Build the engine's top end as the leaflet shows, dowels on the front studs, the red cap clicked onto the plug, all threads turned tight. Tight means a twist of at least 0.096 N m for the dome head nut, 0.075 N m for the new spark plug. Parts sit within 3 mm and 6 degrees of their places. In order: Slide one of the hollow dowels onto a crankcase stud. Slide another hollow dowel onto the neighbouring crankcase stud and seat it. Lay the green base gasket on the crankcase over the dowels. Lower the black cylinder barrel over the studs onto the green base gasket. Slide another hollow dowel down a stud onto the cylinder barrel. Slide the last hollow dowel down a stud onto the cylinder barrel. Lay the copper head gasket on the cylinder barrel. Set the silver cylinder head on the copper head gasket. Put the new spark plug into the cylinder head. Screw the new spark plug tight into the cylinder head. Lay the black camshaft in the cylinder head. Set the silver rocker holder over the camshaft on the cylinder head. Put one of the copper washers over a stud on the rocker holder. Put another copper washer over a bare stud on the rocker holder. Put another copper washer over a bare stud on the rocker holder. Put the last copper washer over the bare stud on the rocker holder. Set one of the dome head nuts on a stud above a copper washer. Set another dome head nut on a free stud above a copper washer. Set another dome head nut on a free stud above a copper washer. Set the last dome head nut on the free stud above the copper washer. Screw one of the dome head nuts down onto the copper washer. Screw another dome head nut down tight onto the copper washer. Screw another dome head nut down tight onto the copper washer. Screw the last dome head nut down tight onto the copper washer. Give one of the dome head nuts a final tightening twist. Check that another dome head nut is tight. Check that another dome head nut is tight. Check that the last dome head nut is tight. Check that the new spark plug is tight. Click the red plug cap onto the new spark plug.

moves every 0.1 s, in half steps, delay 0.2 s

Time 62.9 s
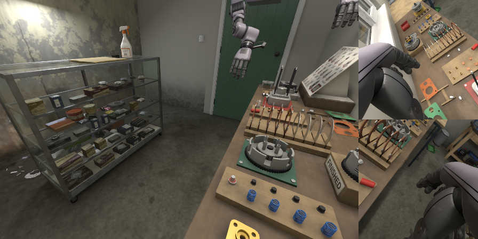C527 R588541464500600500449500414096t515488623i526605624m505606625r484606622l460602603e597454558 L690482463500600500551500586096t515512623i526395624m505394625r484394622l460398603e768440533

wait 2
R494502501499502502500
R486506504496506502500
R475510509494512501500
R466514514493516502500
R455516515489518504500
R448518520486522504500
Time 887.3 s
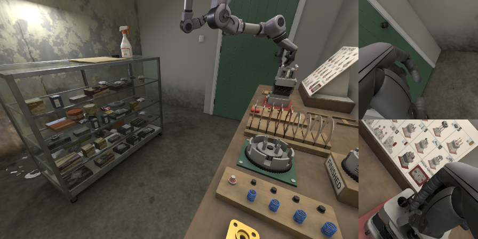C527 R651529482500600500599500483005t514536624i521555625m505556626r488543556l472540551e547474471 L605488634500600500406500467013t515473609i523434610m505457574r489460566l473463559e514472600

hold
R501500498499510502500
R501500498499516502500
R501500498500510500500
hold
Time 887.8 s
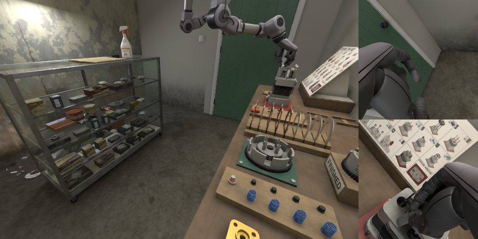C527 R651529482500600500598500480005t514536624i521555625m505555625r488543556l472540551e547474472 L605488634500600500406500467013t515473609i523434610m505457574r489460566l473463559e514472600

hold
R501500498500510500500
R501500498500516500500t509536481m500479487
hold
R501500498501504503500
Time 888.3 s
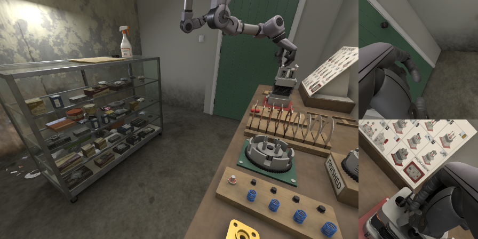C527 R651529482501600500596499471005t513535624i521555625m505556626r488543556l472540551e548474474 L605488634500600500406500467013t515473609i523434610m505457574r489460566l473463559e514472600

hold
hold
R501500498500508500500
R501500498500516500500
hold
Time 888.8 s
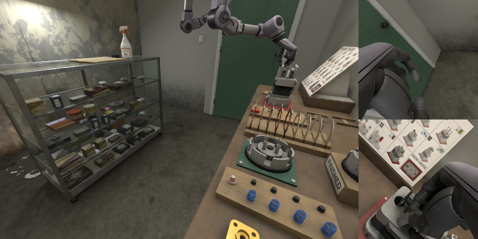C527 R651529482500600500595500469005t514535624i521555625m505555625r488543556l472540551e548474474 L605488634500600500406500467013t515473609i523434610m505457574r489460566l473463559e514472600

hold
Rt510537480i499484492
hold
R501500498500502500500
R501500498500508500500
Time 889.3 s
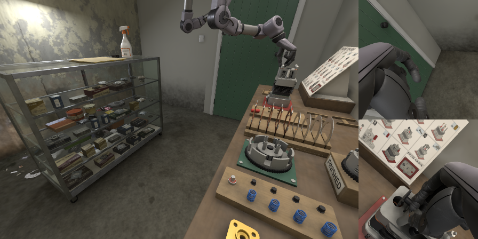C527 R651529482500600500593500462005t514535624i521555625m505555625r488543556l472540551e549474476 L605488634500600500406500467013t515473609i523434610m505457574r489460566l473463559e514472600

R501500498500514500500
R501500498500518500500
R501500498500520500500
R501500498499514502500
hold
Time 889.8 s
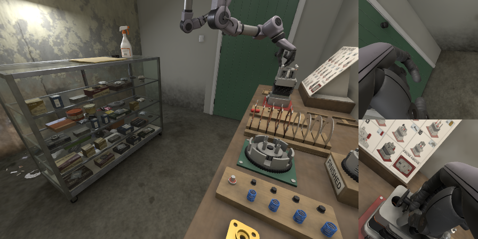C527 R651529482500600500589500455005t515535624i521555624m505555625r488543556l472540551e549474478 L605488634500600500406500467013t515473609i523434610m505457574r489460566l473463559e514472600

hold
R501500498500510500500
R501500498500516500500
R501500498502512501500
hold
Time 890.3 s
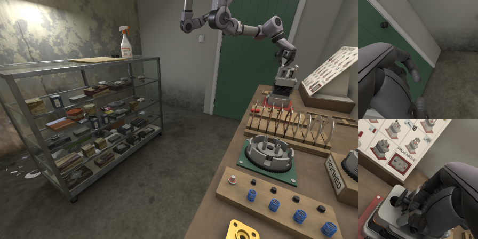C527 R652529482500600499584500446005t514535624i521555624m505556625r488543556l472540551e551474480 L605488634500600500406500467013t515473609i523434610m505457574r489460566l473463559e514472600

R499500497500502500500
hold
hold
R501500498499510502500
R501500498500516500500
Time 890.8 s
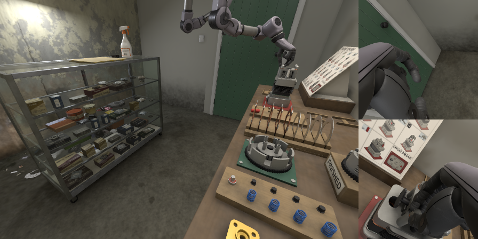C527 R652529482500600500582500443005t514535624i521555624m505556625r488543556l472540551e551474480 L605488634500600500406500467013t515473609i523434610m505457574r489460566l473463559e514472600

Ri499485493m500478486
hold
hold
R498500499501510503500
R501500498501516503500
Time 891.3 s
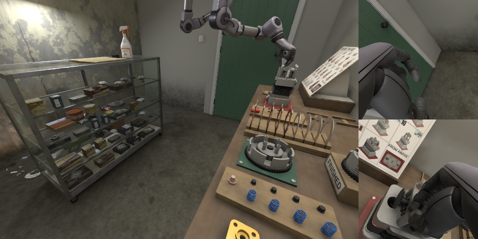C527 R652529482501600500578499438005t514535624i521555624m505556625r488543556l472540551e552474481 L605488634500600500406500467013t515473609i523434610m505457574r489460566l473463559e514472600

R501500498500512500500
hold
hold
R499500497499508502500
R499500497499512502500
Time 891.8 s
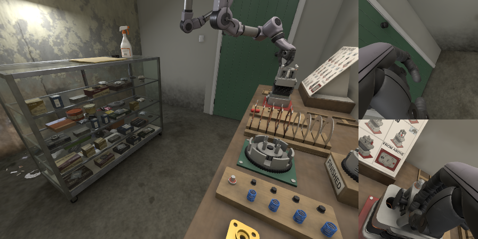C527 R652529482500600500574500432005t514535624i521555624m505556626r488543556l472540551e553474483 L605488634500600500406500467013t515473609i523434610m505457574r489460566l473463559e514472600

hold
R498500499502504501500
hold
hold
R499500497500506500500
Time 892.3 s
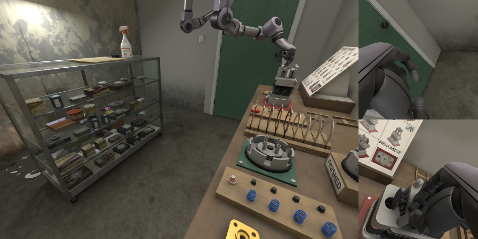C527 R652529482500600500570500428005t514535624i521555624m505556626r488543556l472540551e554474484 L605488634500600500406500467013t515473609i523434610m505457574r489460566l473463559e514472600

R499500497500512500500
hold
Rt511537480i499486494m500477485
hold
hold
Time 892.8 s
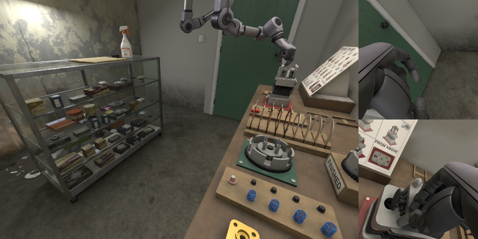C527 R652529482500600500566500425005t513535624i521555624m505556626r488543556l472540551e555474484 L605488634500600500406500467013t515473609i523434610m505457574r489460566l473463559e514472600

R500500500500508500500
R502500501500512500500t510537480i499483492m500479486
R504498502502510501500i498481491m500482488
hold
Rt506534482m500493496
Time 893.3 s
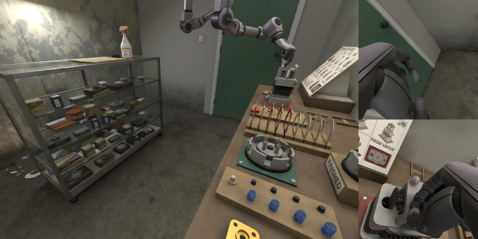C527 R651529481500600499563500422004t517535624i521558625m505551623r488543556l472540551e555474485 L605488634500600500406500467013t515473609i523434610m505457574r489460566l473463559e514472599

Rt502532483i498478491m500501504
Rm500502504
R506492496t504532482i498479491m500500502
R506486496
R507476494
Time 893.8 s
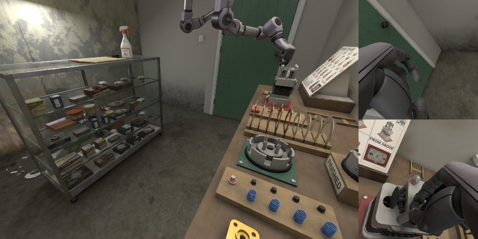C527 R651529482499600500562501421000t516541622i521556625m505535615r488543556l472540551e556474485 L605488634500600500406500467013t515473609i523434610m505457574r489460566l473463559e514472600

R505468494
R501474489t504529484i499483492m500498500
R500482496t504524486
R501490503t504525486i498480491m500497498
Rt505525485i498478490
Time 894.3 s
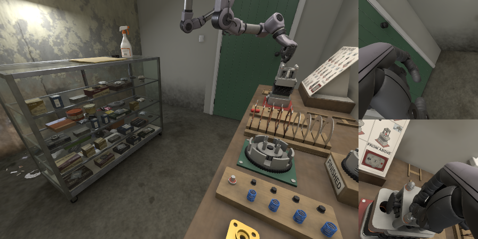C527 R652524481500600500561500421000t515550620i521553625m505537618r488543556l472540551e556474486 L605488634500600500406500467013t515473609i523434610m505457574r489460566l473463559e514472599

R500500500t505526484
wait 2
Rt503518489i499482492m500500501r500501498l500501498
Rt502510494i499487495m500503503
R499500502t501502498i499492498m500506505r500501498
Rt500494501i500496500m500509507r500501498l500501498
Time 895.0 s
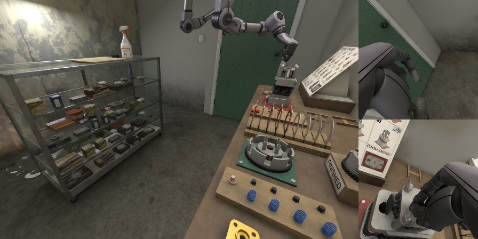C527 R652523481500600500561500421000t515550620i521554626m505538618r488544555l472541550e556474486 L605488634500600500406500467013t515473609i523434610m505457574r489460566l473463559e514472600

Rt499492501i500498500m500511507r500500501l500500501
Rt498493501r500499503l500498503
Rr500498504l501498505
Rr500498504
Rt498492501i500503500m500511504r500498504l500499503
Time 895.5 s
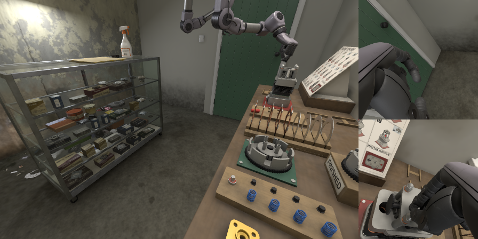C527 R652523482500600500561500421000t516544621i521554627m505542622r488543556l472540550e556474486 L605488634500600500406500467013t515473609i523434610m505457574r489460566l473463559e514472600

Rt498485502i501510501m500519505r500499505l500499504
Rt498481502i502516501m500522504r500499507l500499505
Ri501511500m500515501l500499505
Rt500494501
Ri500500499
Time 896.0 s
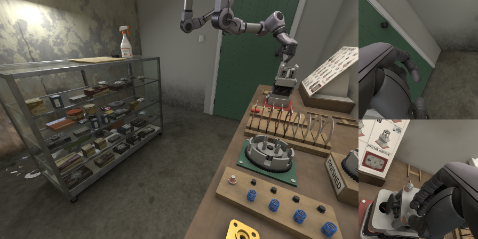C527 R651523482500600500561500421020t514529622i522566628m505562626r489540564l473538557e556474486 L605488634500600500406500467013t515473609i523434610m505457574r489460566l473463559e514472600

hold
Rt500501501
hold
Ri500500499
Rm500500499
Rt501501500i500499499
hold
R503496499500496500500
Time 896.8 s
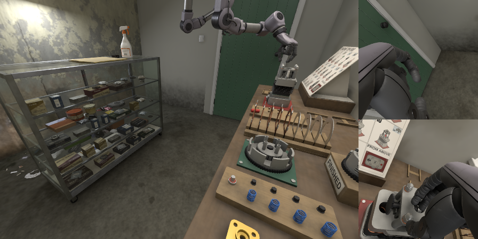C527 R652523482500600500561500421025t515526624i522567625m505567625r489540566l473538559e556474486 L605488634500600500406500467013t515473609i523434610m505457574r489460566l473463559e514472600

R506492496500494500500
R513486491500490500500
R521480488500482500500
R527478484500476500500
R531480481500472500500
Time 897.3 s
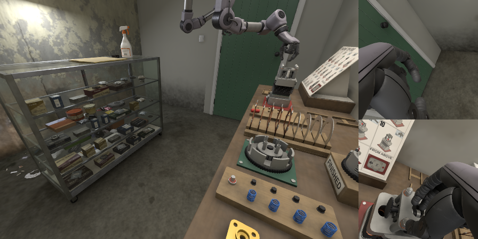C527 R654521480500600500566500425025t515527624i522566625m505567625r489540566l473538559e556474485 L605488634500600500406500467013t515473609i523434610m505457574r489460566l473463559e514472600

R534494478501470498500
R533510480501470498500
R528516482500474500500
R524516487500480500500
R515514492500486500500
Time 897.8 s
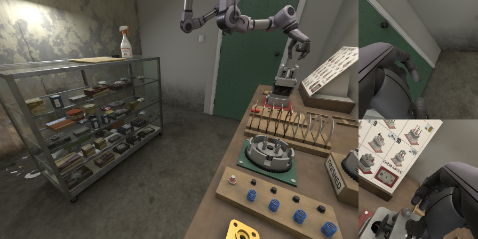C527 R662519475500600500584500446025t515527624i522566625m505567625r489540566l473538559e561475475 L605488634500600500406500467013t515473609i523434610m505457574r489460566l473463559e514472600

R509510495500492500500
hold
hold
hold
hold
R500502500498496499500
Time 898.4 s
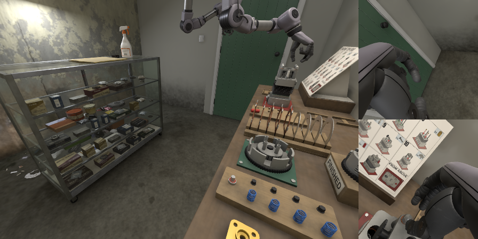C527 R665522474500600500588500453025t515527624i522566625m505567625r489540566l473538559e563475470 L605488634500600500406500467013t515473609i523434610m505457574r489460566l473463559e514472600

R500504500498490499500
R498506499500484500500
R499508497501478498500
R499512497501472498500
R498514499500468500500
R500512500500472500500
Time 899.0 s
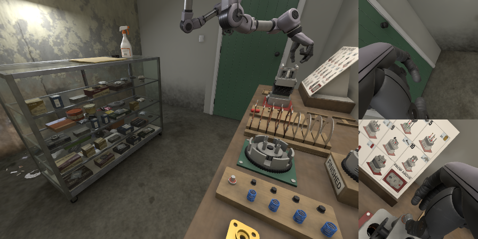C527 R665523473501600500593499464025t515527624i522566625m505567625r489540566l473538559e562475467 L605488634500600500406500467013t515473609i523434610m505457574r489460566l473463559e514472600

R498510499500478500500
R498514499502486501500
R500516500500494500500
R502516501500498500500
R501512503
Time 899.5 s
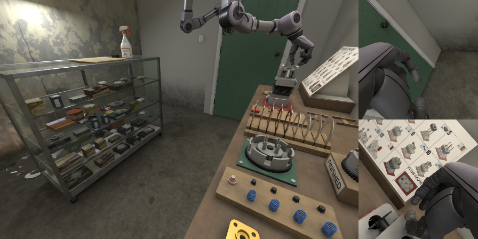C527 R665527473500600500599500486025t515527624i522566625m505567625r489540566l473538559e560474462 L605488634500600500406500467013t515473609i523434610m505457574r489460566l473463559e514472600

R501506498
hold
R500500500
hold
Ri500499500m500499500
Rt500503500i500496500m500495500
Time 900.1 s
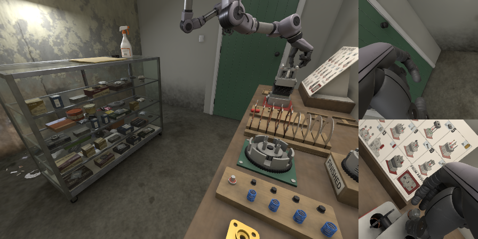C527 R665529473500600500599500487025t515527624i522566625m505567625r489540566l473538559e561474462 L605488634500600500406500467013t515473609i523434610m505457574r489460566l473463559e514472600

Ri500496500
Rt500503500i500495500m500495500
Rt500503500i500495500m500495500
Ri500495500m500495500
Rt500503500i500495500m500495500
Rt500503501m500495500
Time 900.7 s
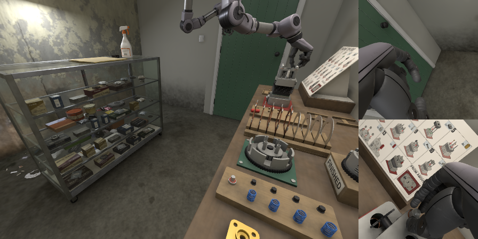C527 R665529473500600500599500487014t515531624i522560625m505559625r489540566l473538559e561474462 L605488634500600500406500467013t515473609i523434610m505457574r489460566l473463559e514472600

Rt500503501i500500499m500499500
Rt500505498i500495498m500496498
Rt502520491i499488495m500490494r500500498l500500498
Rt503527488i499484494m500486492r500500497
Rl500500497
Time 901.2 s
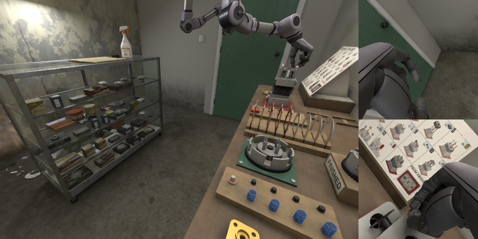C527 R665529473500600500599500487007t515534624i521557625m505555625r489540566l473538559e561474462 L605488634500600500406500467013t515473609i523434610m505457574r489460566l473463559e514472600

Ri499484494r500500497
Rt503527488m500487493r500500497l500500498
Rm500486493l500500498
Rt504528487i499483493r500500497l500500498
Rt504529486m500485492l500501498
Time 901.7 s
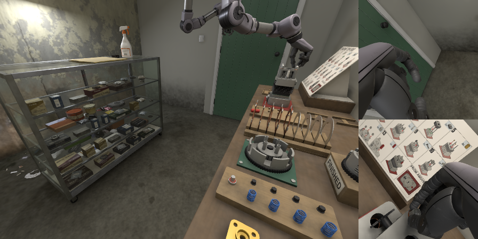C527 R665529473500600500599499487005t515535623i521556625m505555625r489540561l473538555e561474462 L605488634500600500406500467013t515473609i523434610m505457574r489460566l473463559e514472600

R500500500500506500500t504530486r500501497l500501498
R500500500500512500500i499482492l500501498
R500500500500514500500t505531485r500501498l500501498
R500500500502514501500t505532484m500484491r500501498
R500500500502516501500t506533484i498481492r500501499l500501499
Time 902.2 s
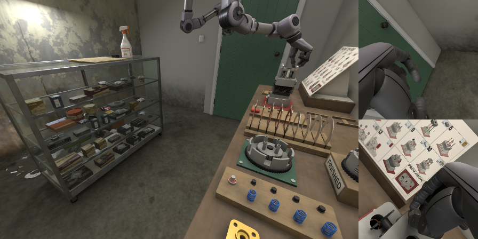C527 R665529473501600500598499480005t514535623i521556625m505555625r488541557l472539552e561474464 L605488634500600500406500467013t515473609i523434610m505457574r489460566l473463559e514472600

R500500500499514502500t506535482i498480491m500483490r500501499
R500500500499508502500t507535481
Rm500482489
hold
hold
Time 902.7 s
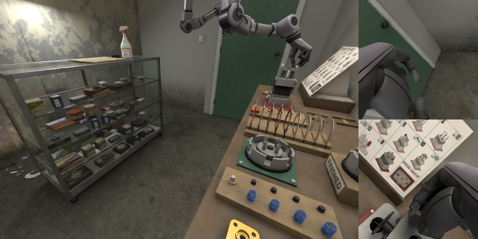C527 R665529473500600500596500471005t514535623i521556625m505555625r488543556l472540551e561474466 L605488634500600500406500467013t515473609i523434610m505457574r489460566l473463559e514472600

R500500500500508500500
R500500500500514500500
R500500500500512500500
hold
hold
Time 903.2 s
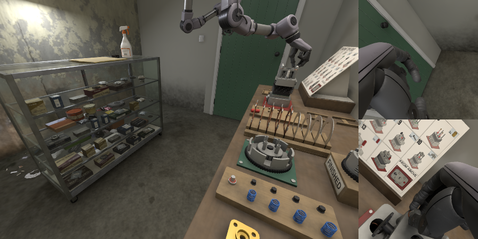C527 R665529473501600499593499465005t514535623i521556625m505555625r488543556l472540551e561475468 L605488634500600500406500467013t515473609i523434610m505457574r489460566l473463559e514472600

R500500500502508501500
R500500500502514501500
hold
R500500500500504500500
hold
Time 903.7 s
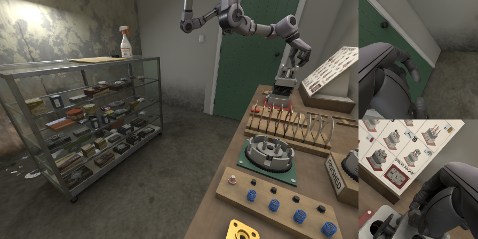C527 R665529473501600500591499459005t514535623i521556625m505555625r488543556l472540551e562475469 L605488634500600500406500467013t515473609i523434610m505457574r489460566l473463559e514472600

hold
R500500500502508501500
R500500500502514501500t508535482i498480490m500482490
R500500500499512502500
hold
